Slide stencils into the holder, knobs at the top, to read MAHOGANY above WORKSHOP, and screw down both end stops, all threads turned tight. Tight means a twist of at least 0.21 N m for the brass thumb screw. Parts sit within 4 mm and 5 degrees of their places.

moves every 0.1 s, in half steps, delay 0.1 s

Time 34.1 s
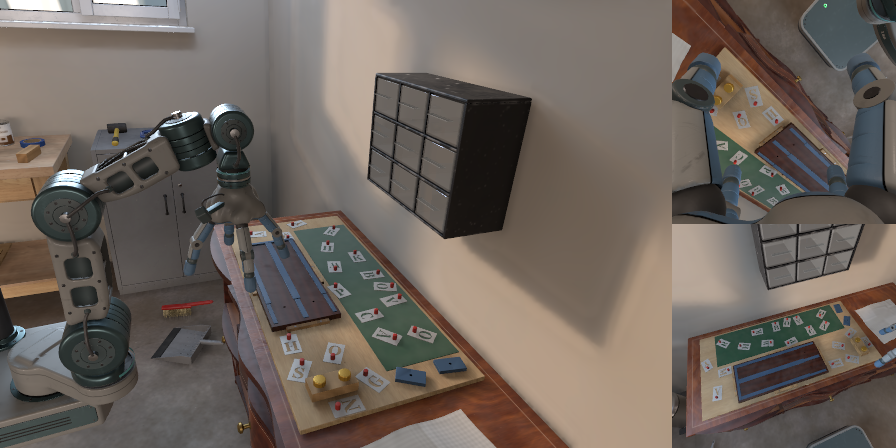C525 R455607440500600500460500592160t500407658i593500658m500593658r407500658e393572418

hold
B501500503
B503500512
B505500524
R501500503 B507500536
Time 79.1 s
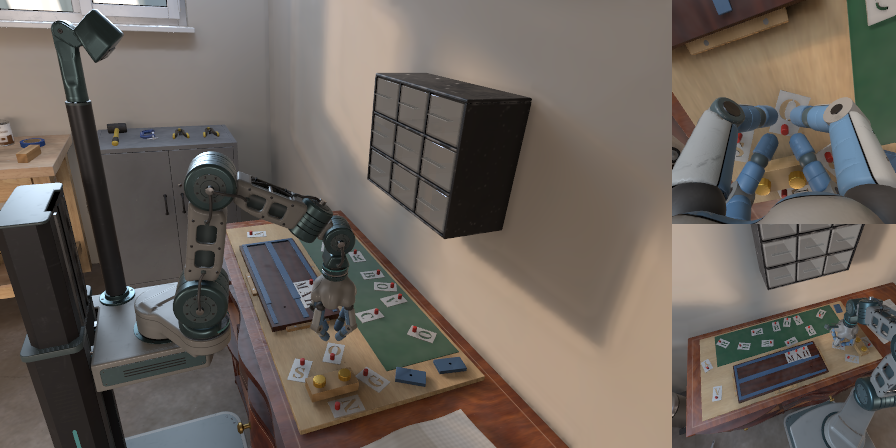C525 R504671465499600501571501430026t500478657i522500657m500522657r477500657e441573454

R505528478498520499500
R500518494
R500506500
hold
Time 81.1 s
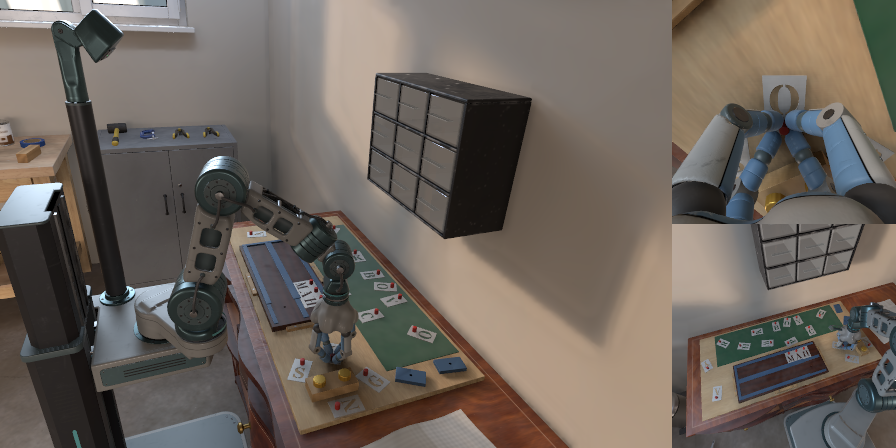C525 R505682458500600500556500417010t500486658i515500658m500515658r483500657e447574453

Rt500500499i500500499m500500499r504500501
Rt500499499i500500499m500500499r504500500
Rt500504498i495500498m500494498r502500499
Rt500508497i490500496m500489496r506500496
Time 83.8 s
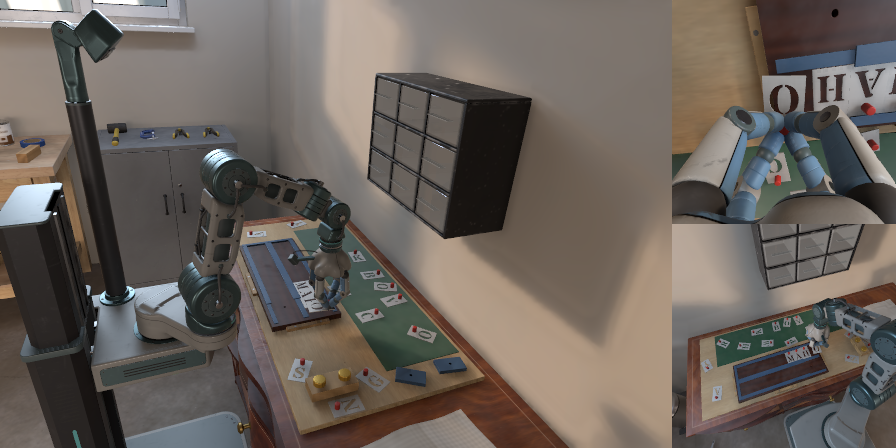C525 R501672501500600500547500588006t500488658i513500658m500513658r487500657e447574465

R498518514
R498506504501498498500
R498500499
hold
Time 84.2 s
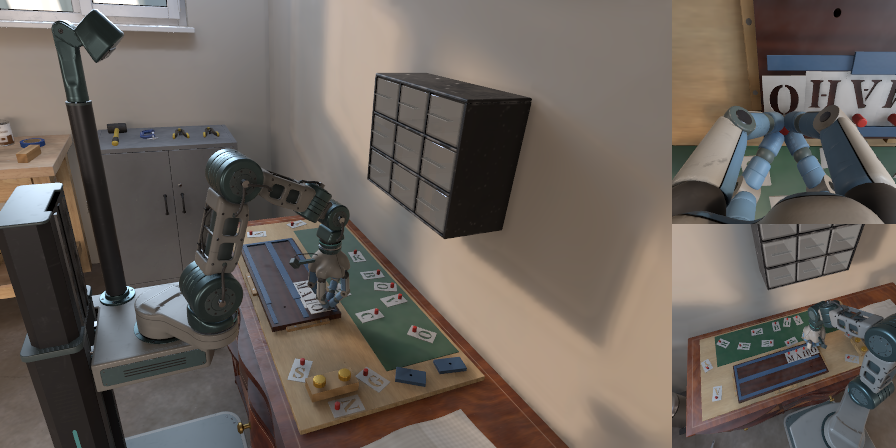C525 R501675503500600500540500591006t500488658i513500658m500513658r487500657e450574468

hold
R498506499502500496500
R497512497502500494500
R497512497502500494500
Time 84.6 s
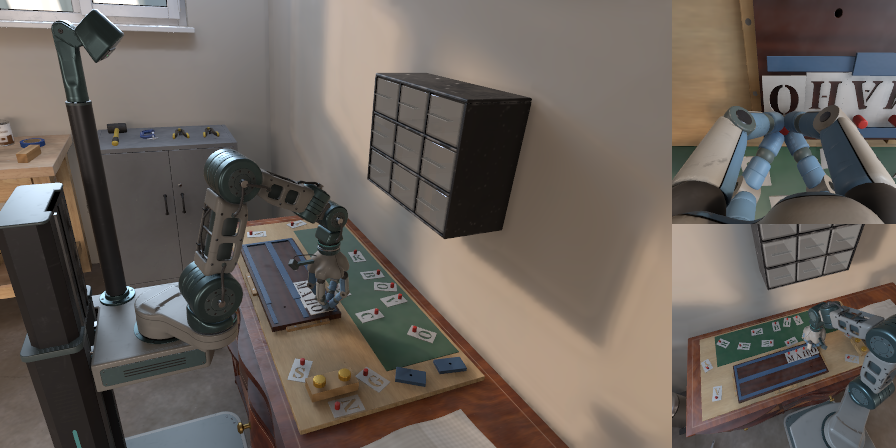C525 R501676503502600501540499591006t500488658i513500658m500513658r487500657e449574467

R498508499
R496504500501500498500
R496502500
R498504499498500506500
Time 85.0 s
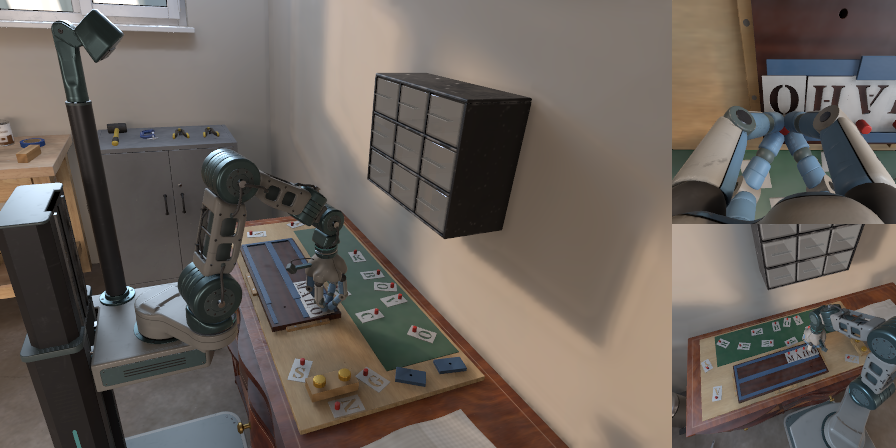C525 R500677503504600501540497591006t500488658i513500658m500513658r487500657e448574467

R500506500495500511500
R500506506
R496502516
R489502528
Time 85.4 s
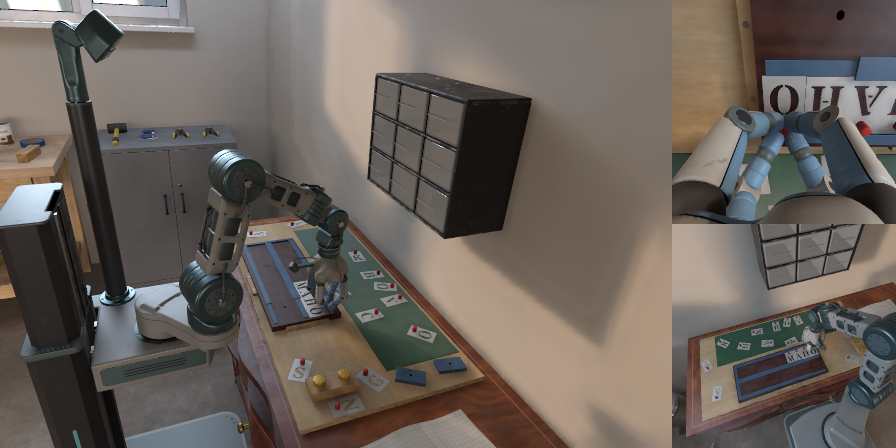C525 R500678504499600500541501591006t500488658i513500658m500513658r487500657e451575469

R484502539m501485492r512500493
R483502541m501485492
R485500537m501485492
R489500526m501485492
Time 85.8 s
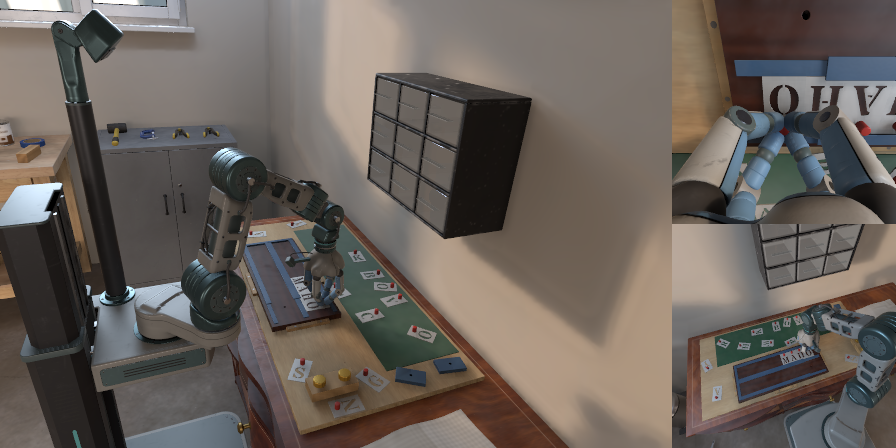C525 R497678511500600500541501591006t500488658i512500658m500513658r487500657e451575472

R495502513t500508496i489500494m501488494r509500495
R498500506t500503498i496500498m500496498r503500498
R499498502t500499500i501500500m500501500r499500500
Rt500497500i503500500m500503500r497500500
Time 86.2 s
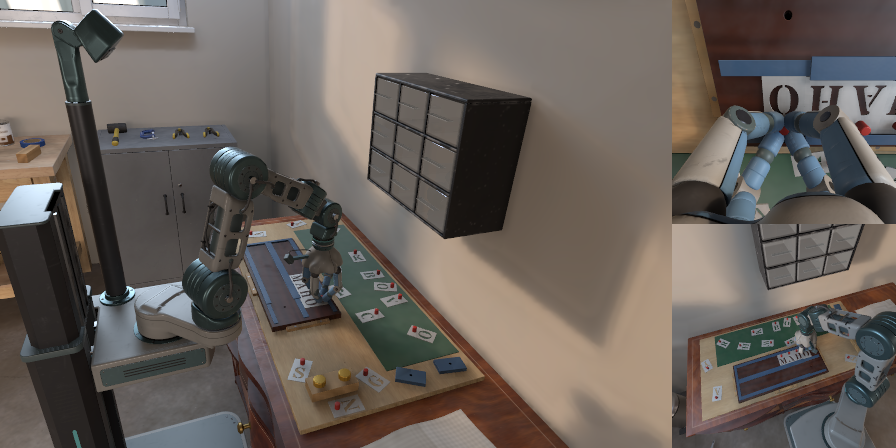C525 R496678514499600500541501591007t500487658i513500658m500514658r486500657e451575473

Rt500495500i505500500m500505500r495500500
R500500500t500489499i510500499m500509499r489500500
Rt500492499i508500499r493500500
Ri505500500r497500501
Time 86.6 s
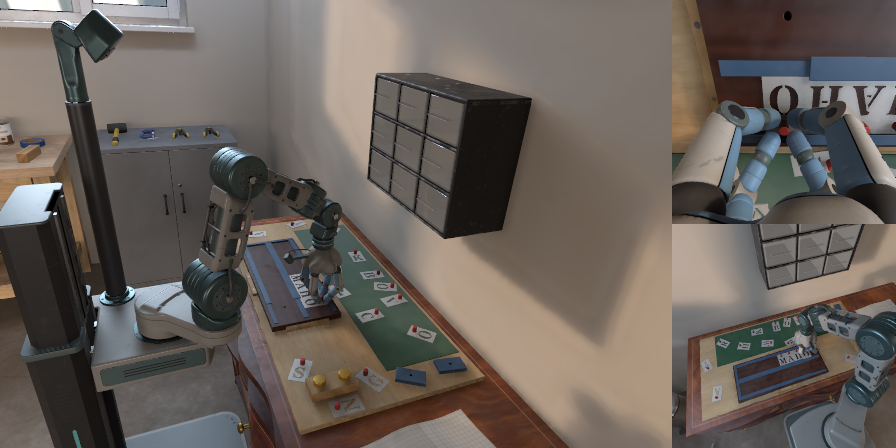C525 R496678514499600500540501591021t500479657i520500657m500520657r479500657e451575473

R500496500t500500501i499500500m500501500
R502482496t500504499i494500498m500493498r505500498
R505468487500498500500t500503500i497500500m500497500r503500500
R518466462500486500500t500503499i496500499m500496499r505500498
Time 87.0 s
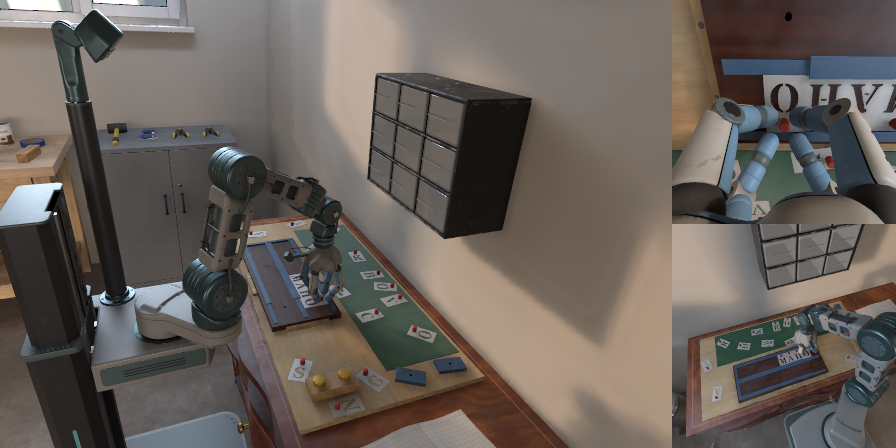C525 R497675513500600500540501592022t500479657i520500657m500520657r479500657e450574473

R529474434500470500500t500499501i502500501m500502501r499500501e493502460
R536486413499452502500t500503499i496500498m500496498r504500498
R539494406500440500500t500500501i502500501m500501501r499500501
R540500408500432500500i501500501r499500501
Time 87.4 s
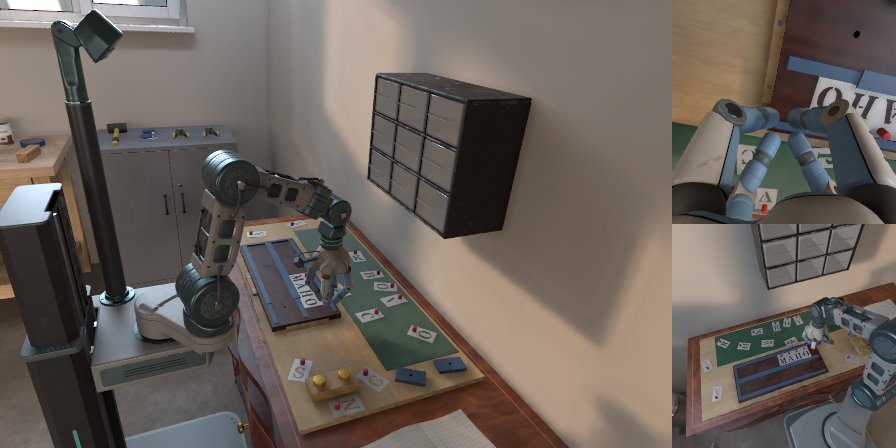C525 R503671499499600500515501599019t500481657i518500656m500519656r482500656e448574465

R539500410500428500500
R537500409500424500500
R537500411501422498500
R537500411501424498500
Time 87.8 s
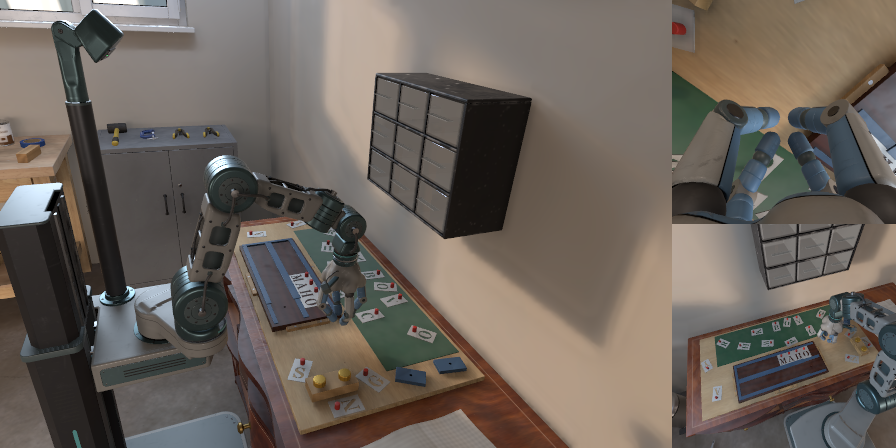C525 R511671480499600500463500593021t500480658i520500658m500520658r480500657e449575458

R538500412499426497500
R539500410498428499500
R538502408498430499500
R537506411501442498500
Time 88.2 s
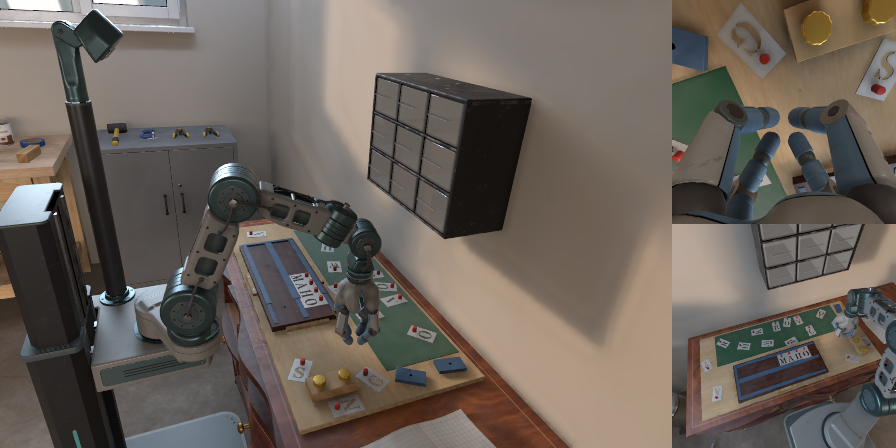C525 R519671461499600500421499561021t500480658i520500658m500520658r480500657e453577452

R531514424501456498500
R522522453498472499500
R511528479498486499500
R503520493
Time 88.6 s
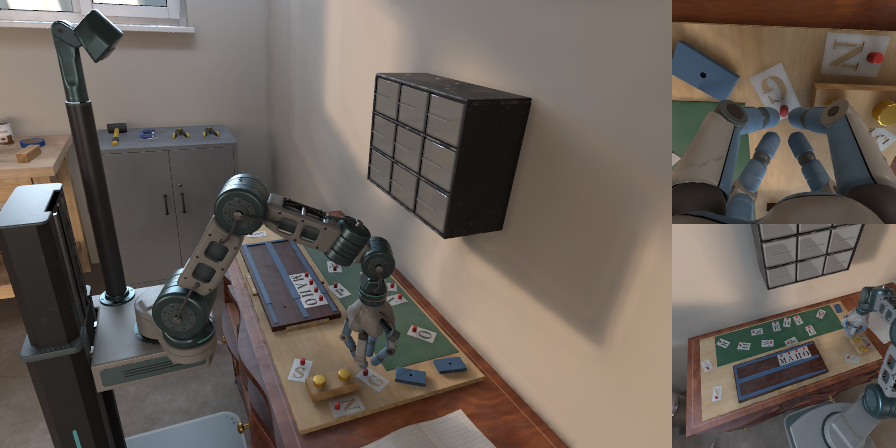C525 R524674447499600500407499536021t500480658i520500658m500520658r480500657e458581446

hold
hold
R501498503
Rt500502500i499500500m500499500r501500500
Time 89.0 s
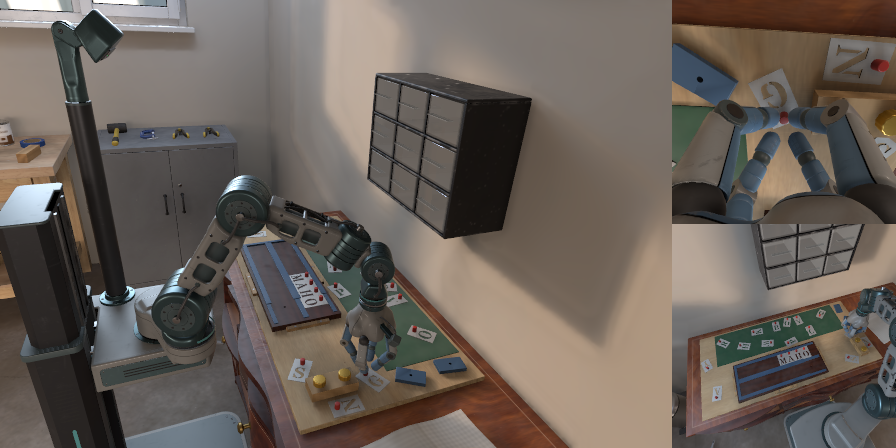C525 R524676446500600500407500536021t500480658i520500658m500520658r480500657e459581446

R499496502500508500500t500504498i495500498m500495498r505500498
R499494502500516500500t500503500i497500500m500496500r503500500
R498494499500520500500t500504498i495500498m500495498r505500498
R498494499500518500500t500499501i501500501m500501501r499500501
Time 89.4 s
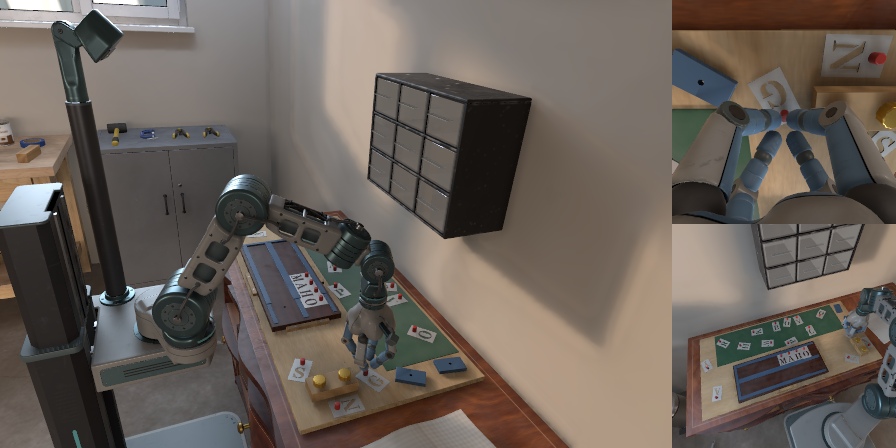C525 R524675447500600500410500543014t500483657i517500657m500517657r483500657e458581446

R500496500500512500500t500500501i500500501m500500501r500500501
Rt500499501i501500501m500501501r499500501
hold
hold
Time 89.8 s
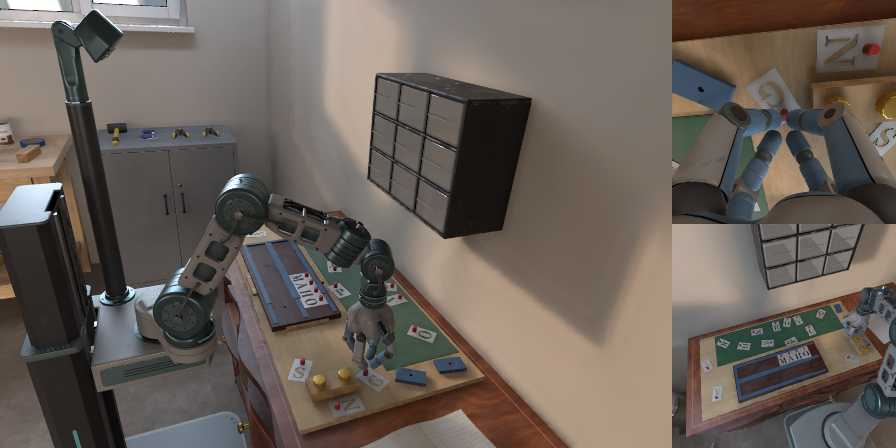C525 R524675446500600500413500549014t500483658i517500658m500517658r484500657e458581446

R500516500
R500532500
R498534499
R499524502e504510495
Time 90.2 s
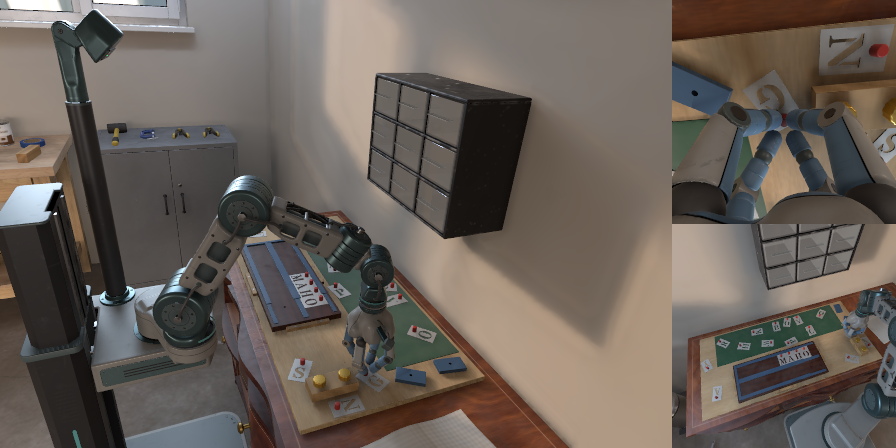C525 R524679446500600500413500549014t500484658i517500658m500517657r484500657e459581446

R501512509
R500504515
R501500520
R499498519
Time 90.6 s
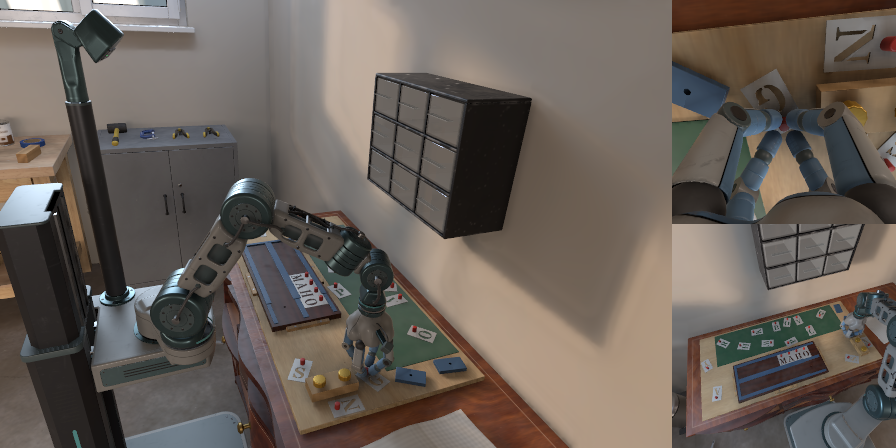C525 R524681449500600500413500549014t500483658i517500658m500517657r484500657e460583446

R499494508
R499490502500498500500t500494500i506500500m500506500r494500500
R501480498500490500500
R501474498500480500500
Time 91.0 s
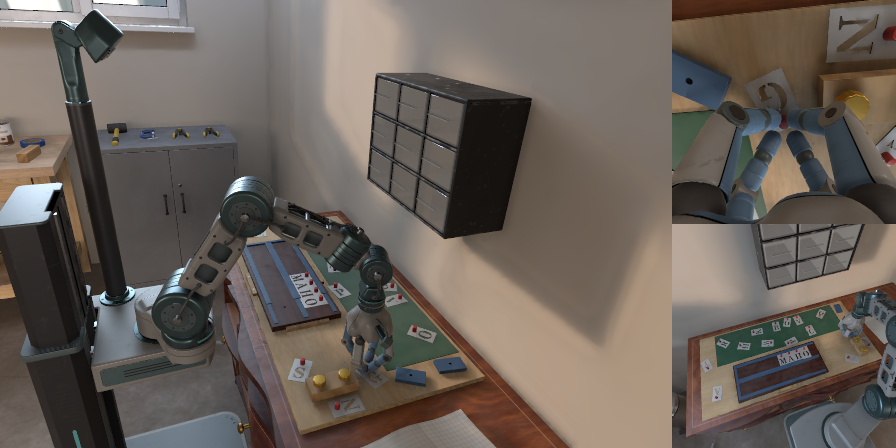C525 R524680450500600500412500548019t500481658i519500657m500519657r481500657e460582447

R502480496500474500500
R500490496500474500500
R499496497500482500500
R500498500
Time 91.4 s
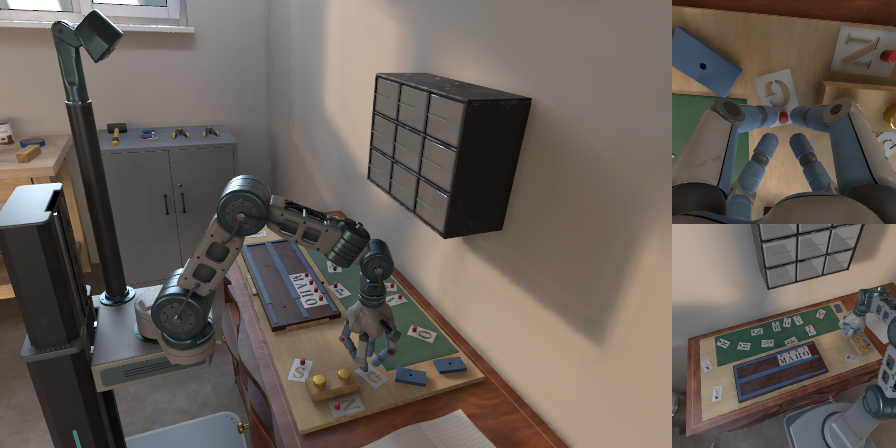C525 R524676450500600500405500532026t500478658i522500658m500522658r478500657e458582447

hold
hold
R500518500500506500500
R501534503500512500500
